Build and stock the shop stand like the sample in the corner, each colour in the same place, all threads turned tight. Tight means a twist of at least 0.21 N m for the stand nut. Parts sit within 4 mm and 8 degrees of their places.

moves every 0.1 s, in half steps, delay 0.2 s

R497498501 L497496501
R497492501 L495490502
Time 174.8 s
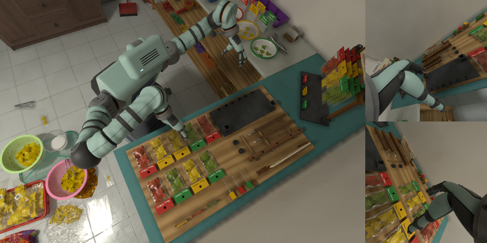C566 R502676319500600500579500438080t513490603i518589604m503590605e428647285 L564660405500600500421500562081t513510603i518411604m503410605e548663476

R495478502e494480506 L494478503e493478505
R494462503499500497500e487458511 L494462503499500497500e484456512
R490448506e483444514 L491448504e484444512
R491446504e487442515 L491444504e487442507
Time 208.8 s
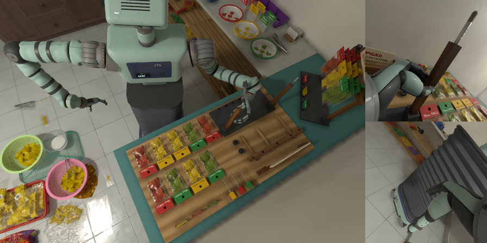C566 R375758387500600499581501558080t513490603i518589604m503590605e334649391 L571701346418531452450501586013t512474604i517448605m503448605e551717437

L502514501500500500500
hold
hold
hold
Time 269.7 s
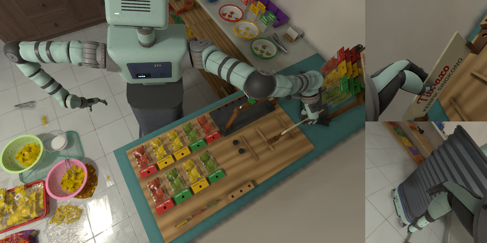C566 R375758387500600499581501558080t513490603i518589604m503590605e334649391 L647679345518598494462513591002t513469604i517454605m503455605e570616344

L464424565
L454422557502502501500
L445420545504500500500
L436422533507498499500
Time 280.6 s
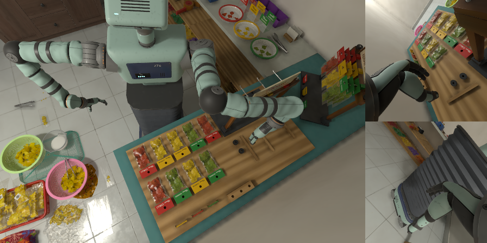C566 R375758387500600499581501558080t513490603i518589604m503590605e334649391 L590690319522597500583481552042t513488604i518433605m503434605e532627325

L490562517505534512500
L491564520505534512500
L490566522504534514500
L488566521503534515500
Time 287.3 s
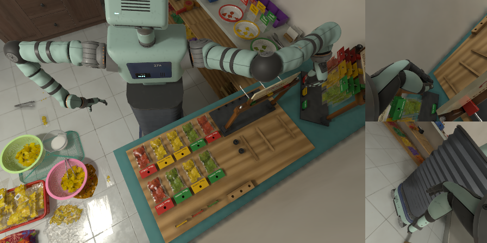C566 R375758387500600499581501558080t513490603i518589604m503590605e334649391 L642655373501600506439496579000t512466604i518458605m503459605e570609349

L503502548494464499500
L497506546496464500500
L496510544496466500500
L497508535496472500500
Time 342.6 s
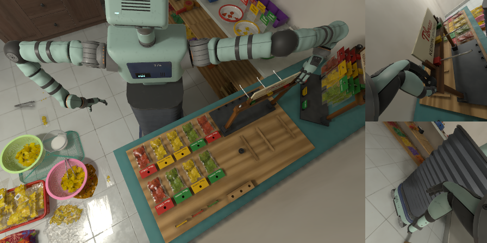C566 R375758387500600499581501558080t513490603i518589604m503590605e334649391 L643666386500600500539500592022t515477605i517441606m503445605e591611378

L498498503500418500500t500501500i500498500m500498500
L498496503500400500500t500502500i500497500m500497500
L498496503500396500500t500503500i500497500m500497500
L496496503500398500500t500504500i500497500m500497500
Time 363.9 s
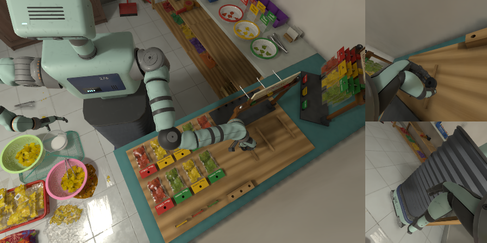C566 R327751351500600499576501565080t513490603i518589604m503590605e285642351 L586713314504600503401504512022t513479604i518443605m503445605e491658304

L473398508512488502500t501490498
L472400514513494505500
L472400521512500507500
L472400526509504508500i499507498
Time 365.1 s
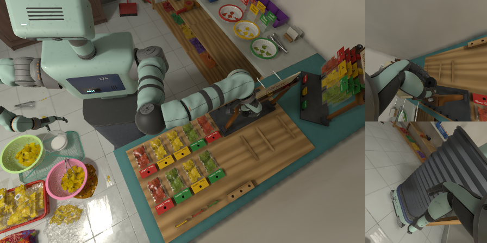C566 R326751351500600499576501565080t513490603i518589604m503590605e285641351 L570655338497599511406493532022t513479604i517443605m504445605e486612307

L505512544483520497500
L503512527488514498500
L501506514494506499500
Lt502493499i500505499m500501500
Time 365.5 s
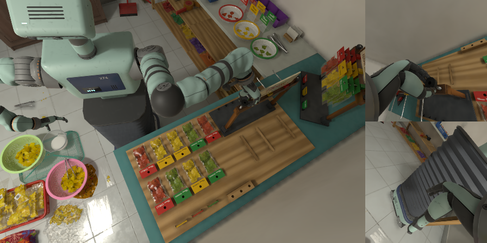C566 R327751351500600499576501565080t513490603i518589604m503590605e285642351 L571658346499600500411499545022t513479604i517443605m504445605e497602314

hold
hold
hold
L502512501497500501500
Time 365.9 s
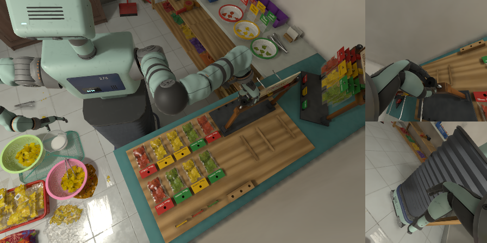C566 R326751350500600499576501565080t513490603i518589604m503590605e285642351 L570658346499600500411499545022t514479605i517442605m504445605e497602314

L500524500
L499524502
L501518503
L501508503t499493499i500506499
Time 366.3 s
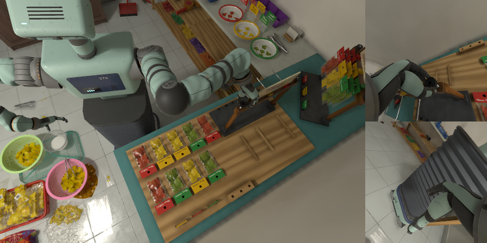C566 R326751351500600499576501565080t513490603i518589604m503590605e285642351 L570662346499600499411500545022t514479605i517442605m504445605e498603314

hold
L501498503
hold
hold
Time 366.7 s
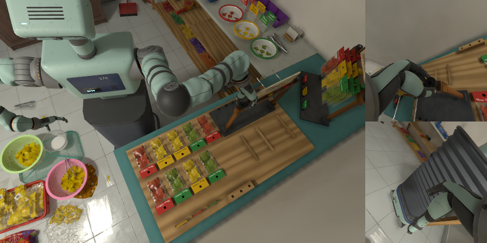C566 R326751351500600499576501565080t513490603i518589604m503590605e285642351 L570663346499600499411500545022t513479605i518443605m504445605e499604313

L501506503497500501500
L501512503
hold
hold
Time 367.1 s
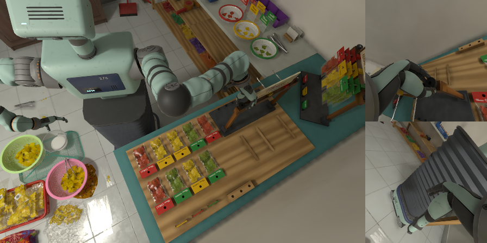C566 R326751351500600499576501565080t513490603i518589604m503590605e285642351 L570665346499600498411500545022t513479605i518443605m504445605e500604314

L501500503t501491497
Lt501493498
L503500504500502500500t501491497i499507498m500502499
L503500504503506499500t502489497i499509497m500503499
L502502501504516497500t502487497
L502500501503548499500t501491498i500506498m500502499
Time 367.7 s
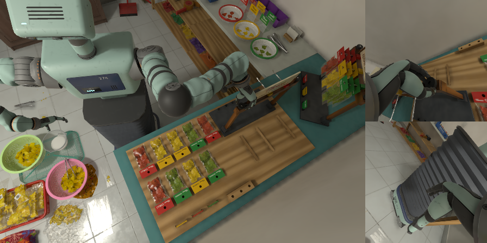C566 R326751351500600499576501565080t513490603i518589604m503590605e285642351 L570665346499600498411500546022t513479604i518443605m504445605e500604314

L502500501500580500500t500490498i500507499m500501500
L503500502498598499500t500489497i500508498
L504500500500606500500t499491498
L504500500499608502500t499490498i500509498m500502500
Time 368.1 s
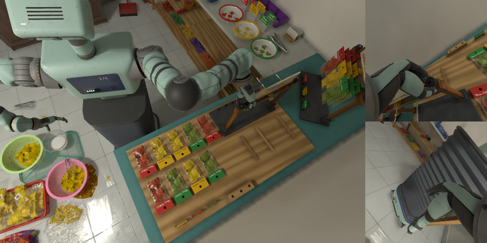C566 R326751351500600499576501565080t513490603i518589604m503590605e285642351 L570665346500600500440500580022t514478604i518442605m503446605e511599322

L503500499499608502500t499488497m500503499
L500500500500608500500i500510498
L500500500500600500500t500490498i500507498m500502499
L501500503500562500500t500497499i500502499m500501500
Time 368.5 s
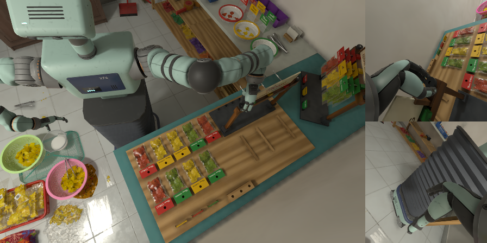C566 R326751351500600499576501565080t513490603i518589604m503590605e285642351 L571665345500600500518500598021t514478604i518443605m503446605e523599332

L503500504500514500500t500501500i500499500m500499500
L503500504500456500500t500502500i500499500m500498500
L502500505500412500500t500502500i500498500m500497500
L499498506500396500500t500503500i500498500m500497500
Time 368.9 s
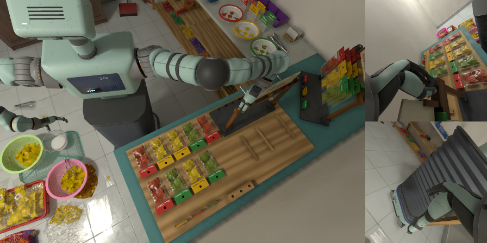C566 R327751350500600499576501565080t513490603i518589604m503590605e285642351 L571665345500600500547500588023t514479604i518441605m503445605e524599333

L498496503500392500500t500503500i499498500m500497500
L498496503500392500500
L498498503500392500500t500501500m500496500
L498498503500394500500t499500500
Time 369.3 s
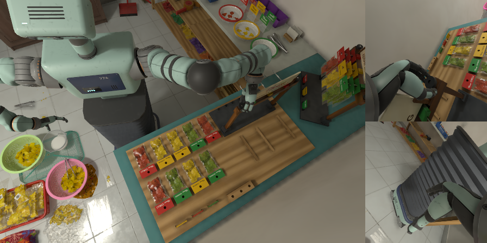C566 R326751351500600499576501565080t513490603i518589604m503590605e285642351 L571665346500600500460500592030t514483604i518439605m503441605e514599324

L498498503502402501500t499497500i500502500m500503500e425536442
L499498502500440500500t499495500i500505500
L501498503501486498500
L503498504502542501500t500496500i500505500m500503500
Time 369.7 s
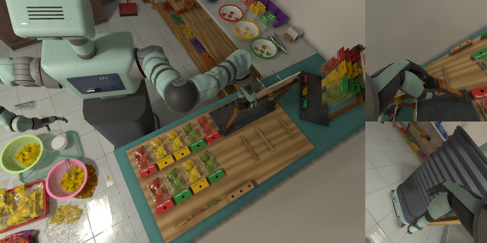C566 R326751350500600499576501565080t513490603i518589604m503590605e285642351 L570665346499600500413500549029t513482604i517439605m503441605e500605313

L505498503500588500500t500498500i500501500m501500500
L505500503498606499500t500493499i500504499m500502500
L504500500500610500500t500488497i500507498m500503499
L503498499499610502500t500487497i500509498
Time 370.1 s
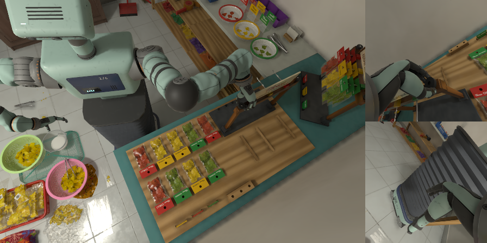C566 R326751351500600499576501565080t513490603i518589604m503590605e285642351 L571665346500600500439500579024t513479605i517441606m503444605e511599322

L501498498499610502500t500487496i500511497m500504498
L500498500498608499500
L500498500498600499500t500490497i500508498m500503499
L502498501500562500500t500497499i500503499m500501500
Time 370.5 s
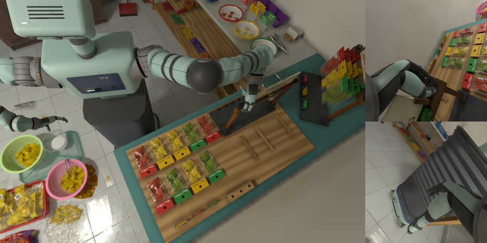C566 R327751351500600499576501565080t513490603i518589604m503590605e285642351 L571665346500600500518500598021t513477604i518442605m503446604e523599332

L501496503500512500500t500501500i500499500m500499500
L498498503500456500500t500502500i500499500m500498500
L498498503500412500500t500502500i500498500m500497500
L500496504500394500500t500502500i499497500m500496500
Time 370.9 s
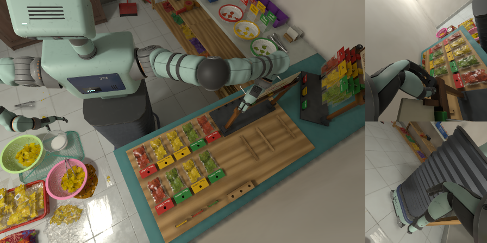C566 R327751350500600499576501565080t513490603i518589604m503590605e285642351 L571665345500600500547500588023t513479604i518441605m503445604e524599333

L498496503500392500500t500503500
L498498503500394500500
L498498503500394500500m500497500
L498498503500394500500i500501500m500497501
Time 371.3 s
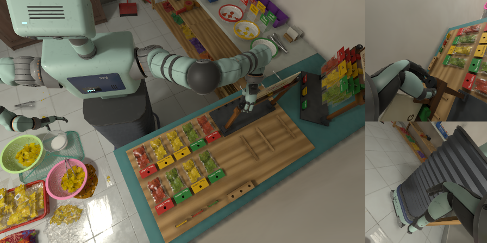C566 R326751351500600499576501565080t513490603i518589604m503590605e285642351 L571665346500600500470500595029t513481604i517438605m503441604e514599324

L498498503500402500500t500497500i501503500m500502501
L498496503501438498500t500496501i501505500
L501498503501486498500t500496500i500505500m501505500
L503500504502542501500t500496500i500505500m500504500
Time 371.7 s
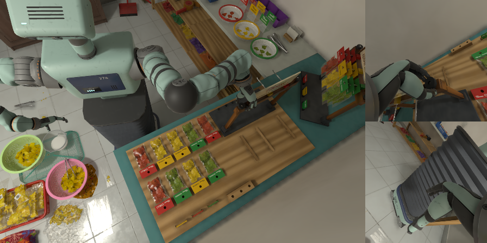C566 R326751350500600499576501565080t513490603i518589604m503590605e285642351 L570665346500600500412500547027t513480604i518440605m503441605e500606313

L505500503501588503500t500496499i500502499m500501499e565456555
L505500503499606502500t500491498i500505498m500502499
L503498502498610499500t500487496i500508497m500503498
L503498499498610499500
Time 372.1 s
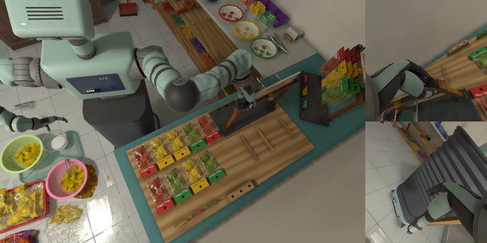C566 R326751351500600499576501565080t513490603i518589604m503590605e285642351 L571665346500600500447499585023t514479604i518442605m503444605e511599322

L503498499499610502500t500488497i499510498m500503499
L503498499499610502500
L500498500498602499500t500491498i499507499
L499498502498562499500t500497499i500503499m500501500
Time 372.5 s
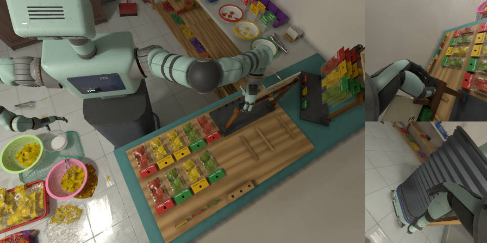C566 R326751351500600499576501565080t513490603i518589604m503590605e285642351 L571665345499600500528500596021t514477604i518442605m503445604e523599333

L501498503500512500500t500501500i501500500m500499500
L500498504500456500500t500501500i501499500m500498500
L500498504500412500500t500502500i500498500m500498500
L500498504500394500500t500502500m500497500
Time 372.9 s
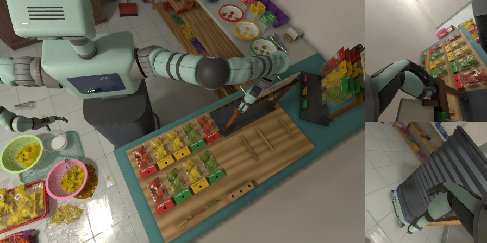C566 R327751351500600499576501565080t513490603i518589604m503590605e285642351 L571666345500600500547500588023t514478604i518440605m503444604e524599334

L498496503500392500500m500498500
L498496503500392500500t500501500
L498498503500394500500t500501500m500498500
L496498503500394500500t500502500i500501500
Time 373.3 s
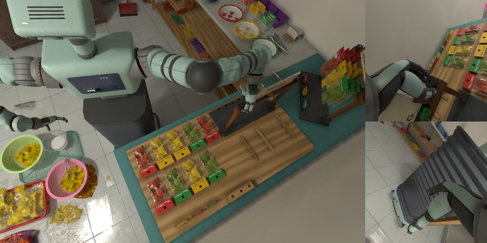C566 R327751351500600499576501565080t513490603i518589604m503590605e285642351 L571665346500600500470500595028t513480604i518439605m503441604e514598325

L498498503502402501500t499498500i500502500m501502501
L498496503500440500500t499496500i500505500m501503501
L501498503501486498500m500504500
L503500502502536501500t500496500i500502500m500503500
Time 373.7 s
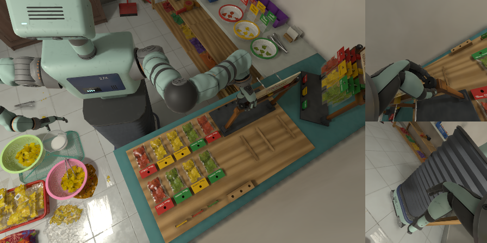C566 R326751350500600499576501565080t513490603i518589604m503590605e285642351 L571665346500600500413500549028t513481604i518440605m503441605e500605313

L505500503500576500500i500502499m500501499
L505500503500594500500t501491498i499505498m500502499
L503500502500596500500t501487497i499508498m500503499
L503498499497596501500
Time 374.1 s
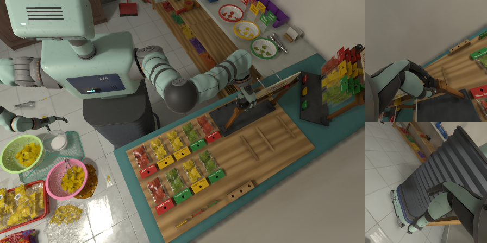C566 R326751351500600499576501565080t513490603i518589604m503590605e285642351 L571665346500600500435500576024t513479605i518441605m504444605e510600321

L503498499497592501500t500488497i500510498m500504499
L502498501500568500500
L501498503500540500500t499488497
L499498502500522500500
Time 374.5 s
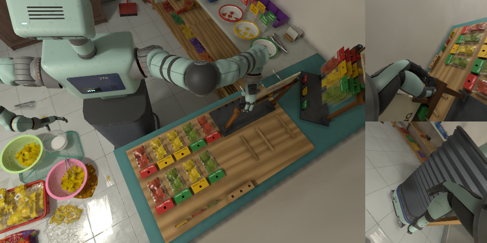C566 R327751351500600499576501565080t513490603i518589604m503590605e285642351 L571665346500600500498500600021t514477604i518442605m503445605e520598330

L499498502500514500500
L501498503500508500500
hold
hold
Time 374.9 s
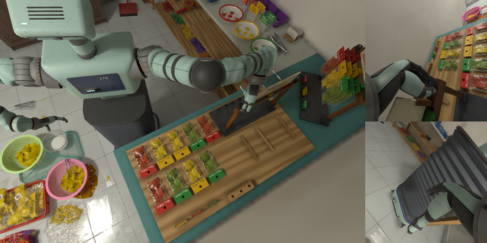C566 R326751351500600499576501565080t513490603i518589604m503590605e285642351 L571665346500600500514500599021t513477604i518442605m503445605e522599331

Lt500494498i500505499m500501499
L499498502500492500500t501500500i500501500m500501500
L498498503500454500500t500501500i500499500m500499500
L500498504500412500500t500501500i500498500m500498500
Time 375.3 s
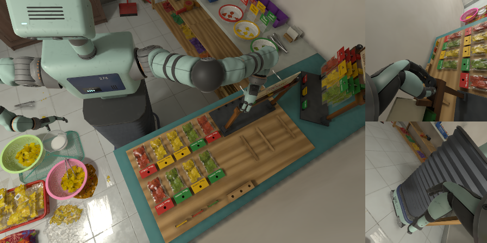C566 R326751351500600499576501565080t513490603i518589604m503590605e285642351 L571665346500600500513500599022t513478604i518442605m503445604e521599331

L498498503500394500500t500502500i500497500m500497500
L496496503500392500500t500503500i500497500m500497500
L496496503500394500500t501503500i500497500m500497500
L498498503500402500500t501497500i500503500m500502501e424532444
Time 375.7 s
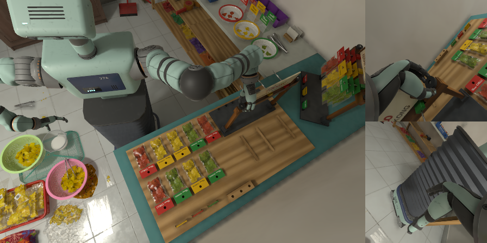C566 R326751351500600499576501565080t513490603i518589604m503590605e285642351 L571665346499600500442500582027t512481604i518439605m503443605e510600321

L500498504501438498500t500495500i500505500m500504501
L501498503500486500500
L503498502500544500500t500499500i500501500m500501500
L505500503500588500500t501494499i499503499m500502499
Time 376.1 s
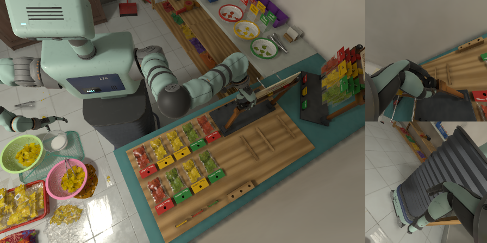C566 R326751350500600499576501565080t513490603i518589604m503590605e285642351 L570665346500600500414500551024t512479605i518441606m503444606e500605313

L505500503500606500500t501489497i499506498m501503498
L503498502500610500500t501486496i499508498m501504498
L503498499499608502500i500508498
L501498498499608502500i500509498m500504499
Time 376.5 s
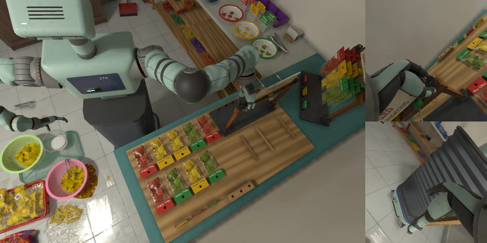C566 R327751351500600499576501565080t513490603i518589604m503590605e285642351 L571665346500600501467499594021t513477604i517441605m504446605e514598325

L500498500498608499500
L500496500498600499500t500491498i500507499m500503499
L499496502500560500500t500497500i500502500m500501500
L499498502500512500500t500501500i500499500m500499500
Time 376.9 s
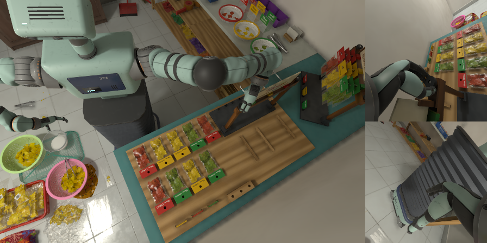C566 R327751351500600499576501565080t513490603i518589604m503590605e285642351 L571665345500600500545500589021t514477604i518441605m504446605e525599333

L498498503500456500500t500501500i500499500m500498500
L498498503500412500500t500502500i500498500m500497500
L498498503500394500500t500502500i500497500m500497500
L498496503500392500500t500502500
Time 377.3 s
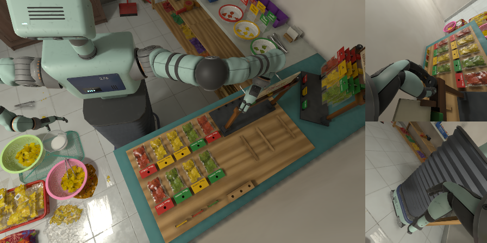C566 R327751351500600499576501565080t513490603i518589604m503590605e285642351 L571666346500600500521500598025t513479604i518439605m504444605e522599332

L498496503500394500500
L498498503500394500500t500502500i500501500m500497500
L498498503500394500500
L498498503500400500500t500497500i500503500m500503500
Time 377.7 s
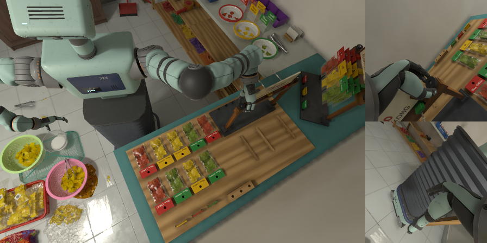C566 R326751351500600499576501565080t513490603i518589604m503590605e285642351 L571666346500600500442500582029t513481604i518437605m503441605e510600321

L498496503500438500500t500495500i500505500
L501498503500488500500i500505500
L505500503502544501500i500505500m500503500
L505500503502588501500t500496499i500503499m500501500
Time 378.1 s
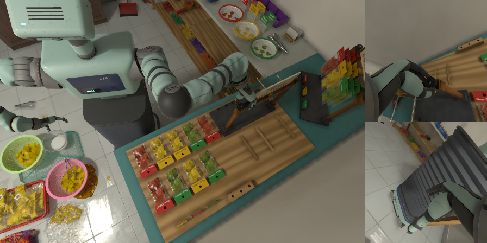C566 R326751350500600499576501565080t513490603i518589604m503590605e285642351 L570665346500600499412500547024t513479605i518441606m503444605e500605313

L505500503500606500500t500490497i500505498m500502499
L504500500498610499500t500486496i500508498m500503499
L503498499497610501500
L501498498497610501500i499509498m500503499
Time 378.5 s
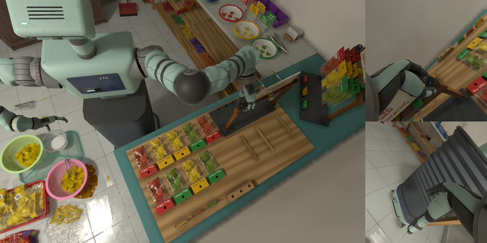C566 R326751351500600499576501565080t513490603i518589604m503590605e285642351 L571665346500600501466499594021t514477604i518441605m503445605e514599325

L500498500498608499500
L500498500500600500500t500491498i499507498
L500498500500562500500t500497500i500502500m500501500
L499498502500512500500t500501500i501499500m500499500
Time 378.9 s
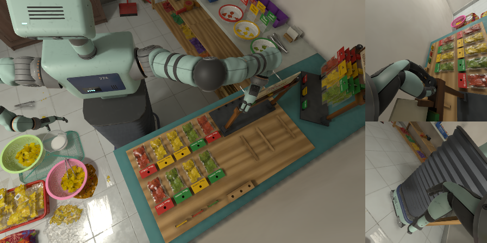C566 R327751351500600499576501565080t513490603i518589604m503590605e285642351 L571666345500600500545500589021t513477604i517441605m503445605e525600333

L500498504500454500500t500501500i501498500m500498500
L500498504500412500500t500502500i501498500m500497500
L498498503500396500500t500502500i500498500m500497500
L498496503500392500500t500503500i500497500m500497500
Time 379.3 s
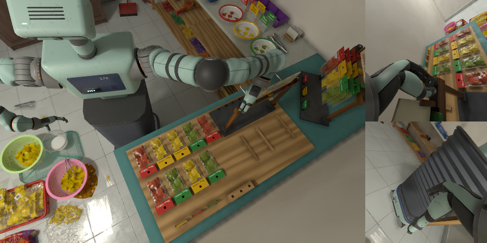C566 R327751351500600499576501565080t513490603i518589604m503590605e285642351 L571666346499600500511500599026t513480604i519439605m503443605e522599332

L498496503500392500500i500498500
L498498503500394500500i499500500m500497500e431512443
L498498503500394500500t500501500
L498498503501402498500t500497500i499503500m500502500
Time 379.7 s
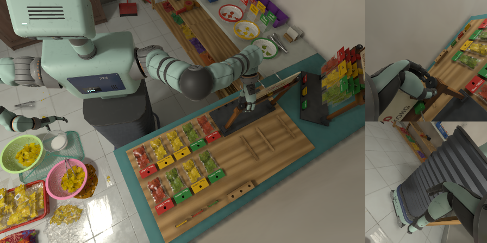C566 R326751351500600499576501565080t513490603i518589604m503590605e285642351 L571666346499600500442500582030t513482604i518437605m503440605e510600321

L499498502501438498500t500495500i500505500m500504500
L501498503500486500500i500505500
L504498505502544501500t500496500i500505500m500504500
L505498503502588501500t500497499i500502499m501500500
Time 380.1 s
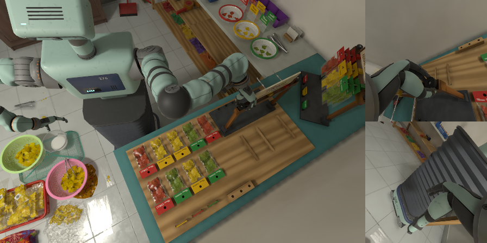C566 R326751350500600499576501565080t513490603i518589604m503590605e285642351 L570665346500600499412500547025t513479605i518441606m503442605e500605313

L505500503499606502500t500492498i500505499m500501500
L504500500497610501500t500487496i500508498m500502499
L503498499498610499500
L501498498498610499500t500487497i500510498m500503499
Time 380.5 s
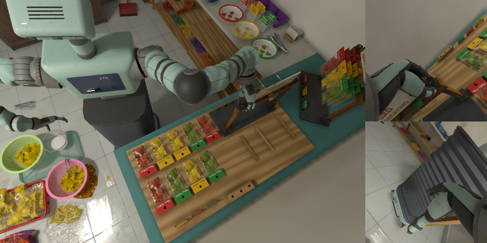C566 R326751351500600499576501565080t513490603i518589604m503590605e285642351 L571666346500600500466500594022t514477604i518441605m503444605e515599325

L501498498500610500500
L500496500500600500500t500491498i500508498
L499498502499560502500t500497499i500503499m500501500
L499498502499512502500t500501500i500499500m500499500
